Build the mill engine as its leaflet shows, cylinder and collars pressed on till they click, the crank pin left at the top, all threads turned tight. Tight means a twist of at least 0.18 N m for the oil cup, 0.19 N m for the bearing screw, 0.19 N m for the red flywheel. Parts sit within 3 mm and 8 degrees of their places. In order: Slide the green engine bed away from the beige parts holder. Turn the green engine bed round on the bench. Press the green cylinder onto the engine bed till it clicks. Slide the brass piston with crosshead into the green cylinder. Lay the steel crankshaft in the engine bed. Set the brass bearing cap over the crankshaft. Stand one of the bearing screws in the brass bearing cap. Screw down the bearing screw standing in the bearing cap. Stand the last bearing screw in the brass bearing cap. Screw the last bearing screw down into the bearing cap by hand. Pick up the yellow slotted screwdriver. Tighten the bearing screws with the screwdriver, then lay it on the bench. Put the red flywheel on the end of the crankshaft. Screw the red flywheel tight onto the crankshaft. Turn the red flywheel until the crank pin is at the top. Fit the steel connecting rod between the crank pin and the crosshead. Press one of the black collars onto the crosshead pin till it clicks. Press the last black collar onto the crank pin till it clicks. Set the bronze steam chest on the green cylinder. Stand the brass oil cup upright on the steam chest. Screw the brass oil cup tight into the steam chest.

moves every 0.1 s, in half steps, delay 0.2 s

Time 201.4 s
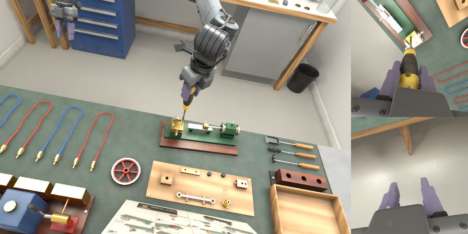C552 R395656467492591459402500519040e406610576 L528630369494599510418501442033e535580451

L500502500
L501504498
hold
L500506500
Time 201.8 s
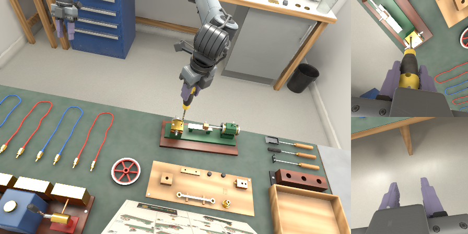C552 R395656467492591459402500519040e406610576 L528630370494599509418500442033e535580452

hold
hold
L500508500498504500500
L500508500498508500500
L500508500498514499500
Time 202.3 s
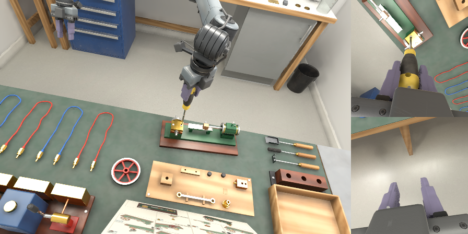C552 R395656467492591459402500518040e406610576 L528630369494599510418501442033e535580452

L500508500498520499500
L500508502498524500500
L500508502498526500500
L500508500498526499500
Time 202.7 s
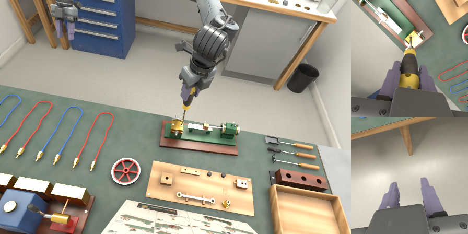C552 R395656467492591459402500519040e406610576 L528630369495599511413501450033e535578451

L498508500498524499500
L500508500498520499500
L500508502498514500500
L500508502498512500500
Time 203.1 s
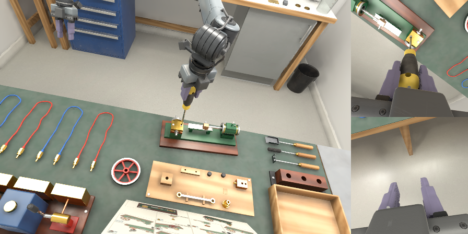C552 R395656467492591459402500519040e406610576 L528630369496599512406501465033e536577450

L498508500498512499500
L498508500498510499500
L500500500500500500500
hold
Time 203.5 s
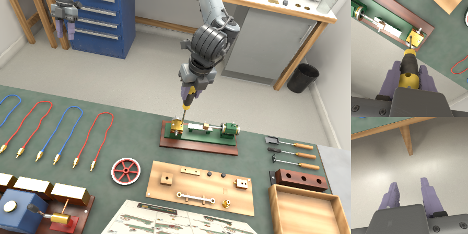C552 R395656467492591459402500519040e406610576 L528630369497599512404501471033e536576449

hold
hold
hold
L500504502500504500500
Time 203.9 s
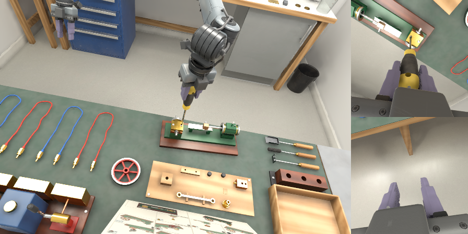C552 R395656467492591459402500519040e406610576 L528630369497599512404501471033e536576449

L499508504498510500500
L499508504498518500500
L500500500500500500500
L500500500
hold
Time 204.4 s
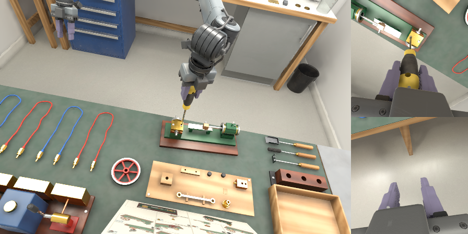C552 R395656467492591459402500519040e406610576 L528630369497599511404500474033e536577450

hold
hold
L500500500502498500500
L500498500502496500500
L500494502500494500500
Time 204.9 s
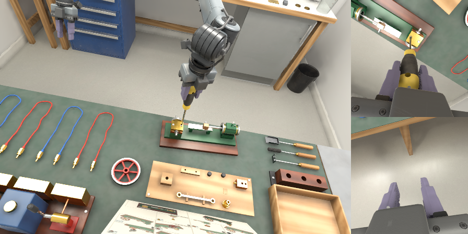C552 R395656467492591459402500519040e406610576 L528630369497599511404500472033e536577450

L498492500498496500500
L494490499488502503500
L490490500475508506500
L482508509461514509500
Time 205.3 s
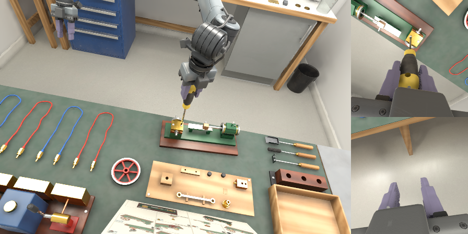C552 R395656467492591459402500519040e406610576 L528629369497599510405500469033e536577450

L472526513451518512500
L466546521447518509500
L462558524444518507500
L457568527446518507500
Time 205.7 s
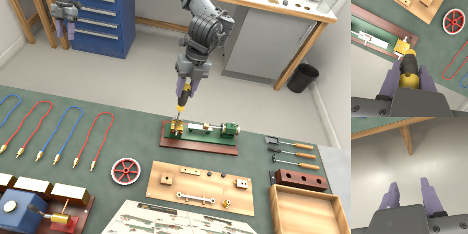C552 R395656467492591459402500519040e406610576 L523632371489597479403485482033e531593463

L456572529448518505500
L454576530449518502500
L456580531449516502500
L462582530449512500500
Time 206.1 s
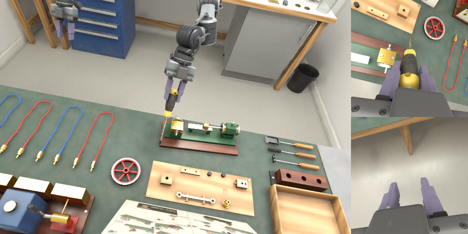C552 R395656467493591459402500518040e406610576 L514646377482581444402480503033e551609487

L468582528450510498500
L471582526450508496500
L475582523452504495500
L480582519453502493500
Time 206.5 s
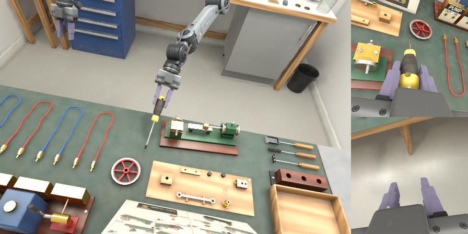C552 R395656467492591459402500519040e406610576 L504664384475556421403484520033e564611501

L485576514453502493500
L492558510463502492500e410508487
L496540507476502494500e426502485
L499522502487500497500e459498485
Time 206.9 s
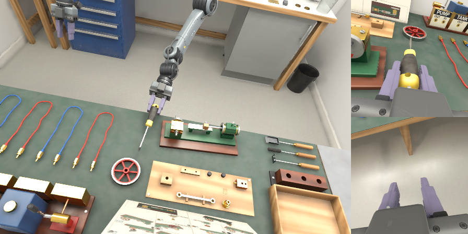C552 R395656467492591459402500519040e406610576 L499681388474526407403496526033e550614503

Le487500491
hold
hold
L500504500
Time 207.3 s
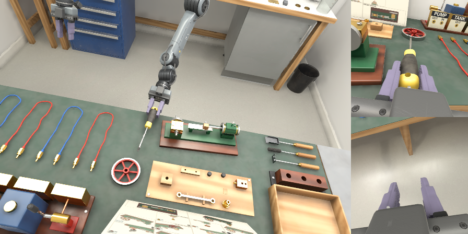C552 R395656467492591459402500519040e406610576 L499685388474519405403500526033e540614501

L500510500
L500512500
L498514499
L500516498
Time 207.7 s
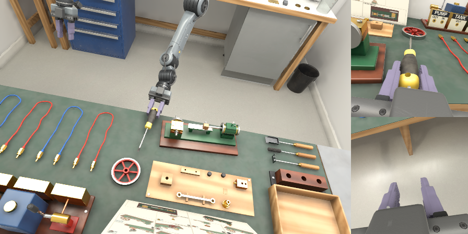C552 R395656467492591459402500519040e406610576 L499687388474519405403500526033e539614500

L500516500500500502500
L500512500
L500508500
L500504500
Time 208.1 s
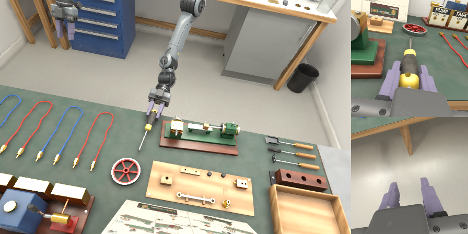C552 R395656467492591459402500519040e406610576 L499690388474519405404499526033e535613497

hold
L500500500
hold
L500500500500500500517
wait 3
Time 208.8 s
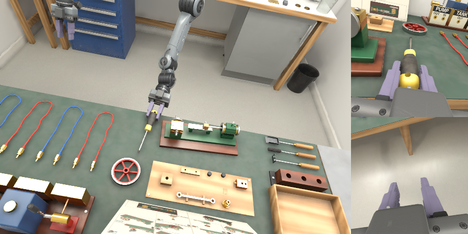C552 R395656467492591459402500519040e406610576 L499691388474519405403499526033e533613495

hold
hold
hold
hold
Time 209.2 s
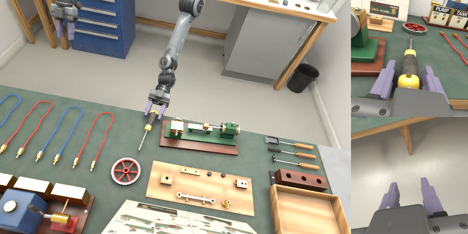C552 R395656467492591459402500519040e406610576 L499691388474519405403499526050e534613495

L501496504
L504490507498502499514
L505476513495504489500
L506460515491504480500
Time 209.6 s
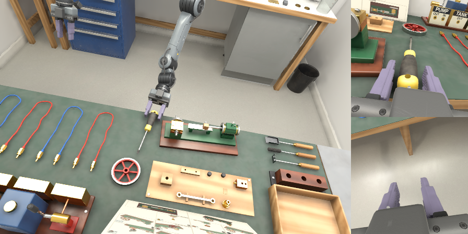C552 R395656467492591459402500518040e406610576 L499690389474519405404500526050e534613496

L503442514484508467500
L500426510478512452500
L500416508474514445500
L498412509473514441500
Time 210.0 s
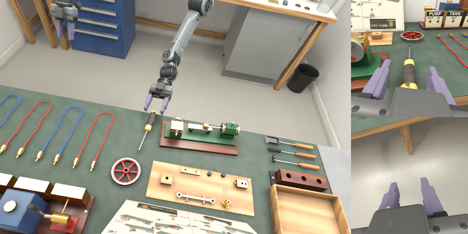C552 R395656467492591459402500518040e406610576 L500680392473516405407522530064e545615504

L496412507471512439500
L498412507469512440500
L498416509468510436500
L498424509466510434500
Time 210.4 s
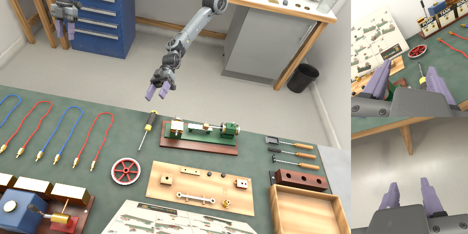C552 R395656467493591459402500518040e406610576 L499661394469510405431566529064e562612506

L496442507466510436500
L499460504467506440500
L499480502475504455500e512488481
L497494503485504473500e504492485
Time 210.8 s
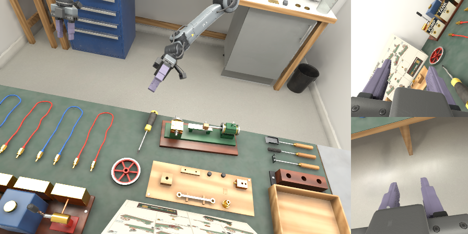C552 R395656467493591459402500518040e406610576 L499646395466503406474596513064e573608503

L500500500493502487500
L500502500497500497500
L500500500
hold
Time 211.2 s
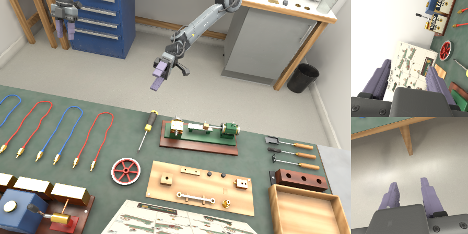C552 R395656467492591459402500518040e406610576 L499644396464501407492600503064e575606500

hold
B505500502
B514500506
B524501510
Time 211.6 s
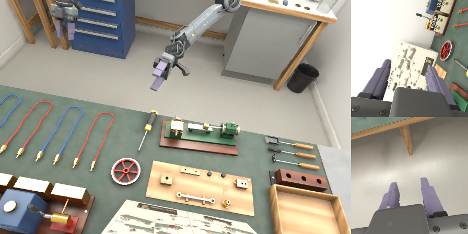C552 R395656467492591459402500518040e406610576 L499644396465500406492600503064e575606500

B533501513
B542502516
B549502519
B556502522
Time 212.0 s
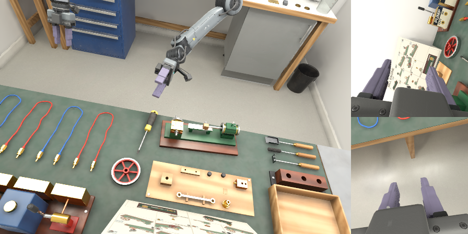C552 R396657453494591458401500515040e403610564 L502644385468500405492600503064e574606493

B561503524
B564503525
B566503526
B567503527
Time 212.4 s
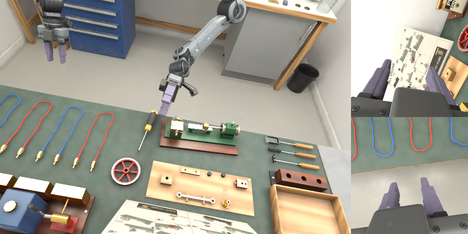C552 R399656422497591458400500508040e399610535 L510644362474500403492600502064e574606475

B567503527
B565503526
B562503524
B557503522
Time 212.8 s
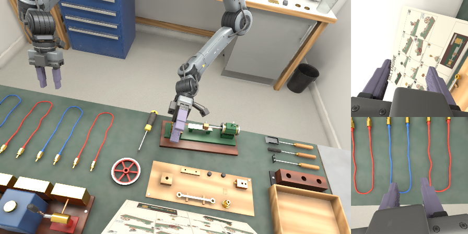C552 R406656386500591458400500500040e396610499 L521644335482500402492600502064e576606454

B550503520
B542502518
B534501514
B526501510
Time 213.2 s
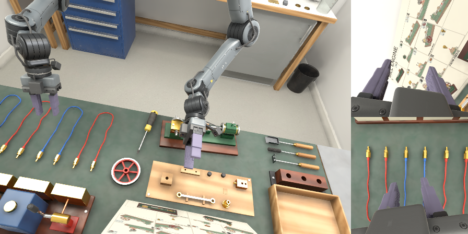C552 R413656357503591458400500493040e396610468 L532644314489500401491600501064e579606436

B517500507
hold
hold
hold
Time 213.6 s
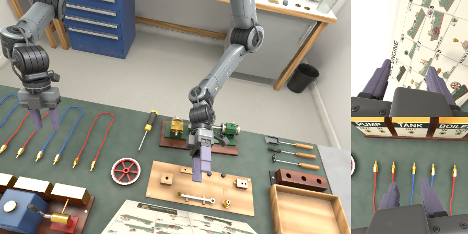C552 R417656345504591458400500491040e397610453 L537644305492500400492600501064e581606427

hold
hold
hold
hold
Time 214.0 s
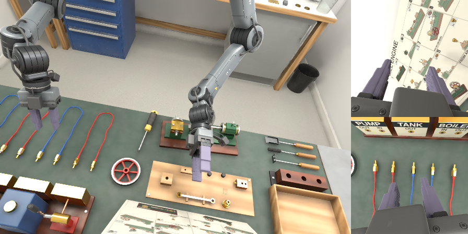C552 R417656346504591458400500491040e397610453 L536644306492500400491600501064e581606427

L499502502
L492506508500502502500
L480510519502504501500e492506518
L470514530502504501500e485512530
L462520540503506503500e481514540
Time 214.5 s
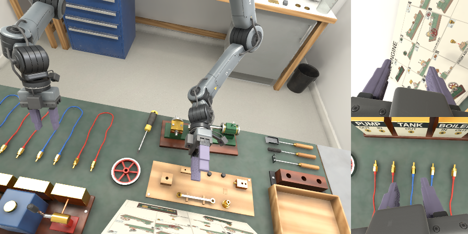C552 R417656346504591458400500491040e397610453 L535645307491500400491600501064e580606427

L458522547505508505500e479514548
L454522556506508507500e475512558
L452518565504508507500e470512565
L453516571501508506500e467510574
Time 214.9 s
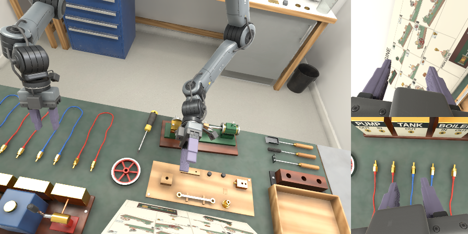C552 R417656346504591458400500491040e397610453 L527649317486503401488599505064e576609436

L459512576501506506500e465504583
L464506581500504508500e462498588
L473502583499502506500e461490592
L483498584499500504500e460484596
